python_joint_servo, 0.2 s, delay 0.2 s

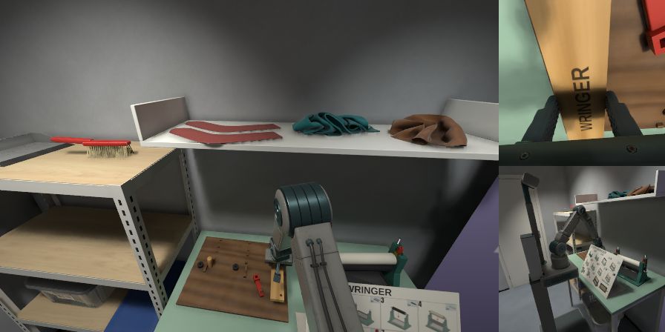R joints -20 41 -9 116 -7 2 23, 583 99 62, 37 -1 -93, 2 100 0, 51. Torso joints 613. Base. Camera 15 161 808, 90 10 -42, 11 -99 0
arm.servo_j([-0.347, 0.720, -0.150, 2.018, -0.122, 0.040, 0.394])
arm.gripper.move(0.051)
torso.move(0.613)
base.move(0.000, 0.000, 0.000)

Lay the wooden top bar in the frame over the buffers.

arm.servo_j([-0.164, 0.516, -0.046, 2.015, -0.150, 0.235, 0.288])
arm.gripper.move(0.041)
